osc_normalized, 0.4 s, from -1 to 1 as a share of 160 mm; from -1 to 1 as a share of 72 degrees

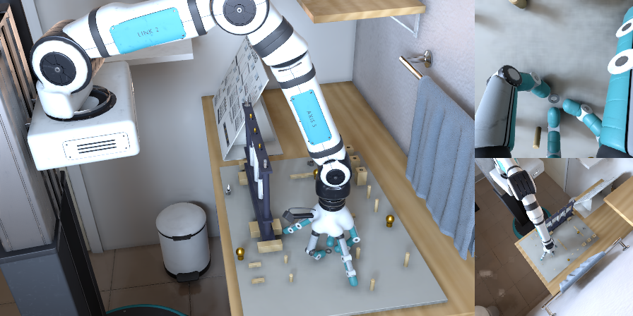R 564 -147 749, 0 0 -100, 91 41 0, 26, tips 0 -22 133, 111 -36 131, 12 17 133, -12 17 133, -113 -37 129. Camera 199 -989 1635, 15 82 -55, 97 -22 -6

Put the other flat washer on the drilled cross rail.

[0.002, 0.003, -0.004, 0.000, 0.000, 0.000, 0.75, 0.000, 0.033, 0.000, 0.000, 0.000, 0.000, -0.018, -0.021, 0.000, 0.011, -0.027, -0.002, 0.000, 0.000, 0.000]
